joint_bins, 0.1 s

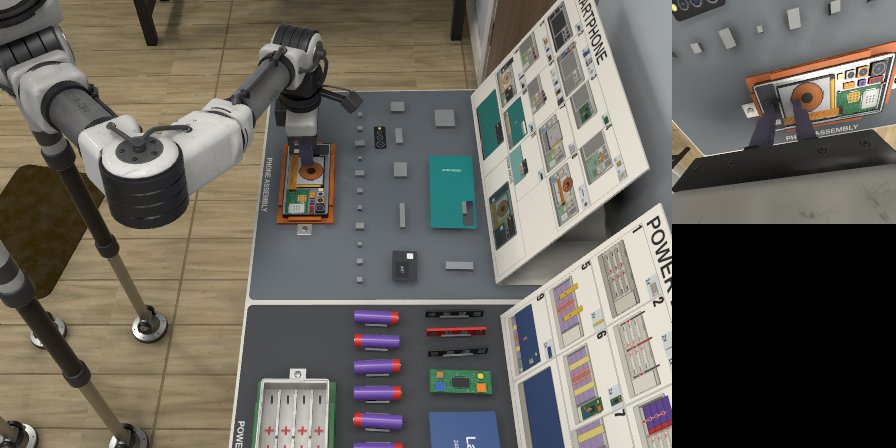R joints 57 97 -99 127 90 -79 71, 622 37 26, 0 0 -100, -2 -100 0, 25. Torso joints 602. Base. Camera 705 -829 936, -3 61 -79, 100 0 -4

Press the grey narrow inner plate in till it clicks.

129 129 130 128 130 127 128 59 128 128 128 128
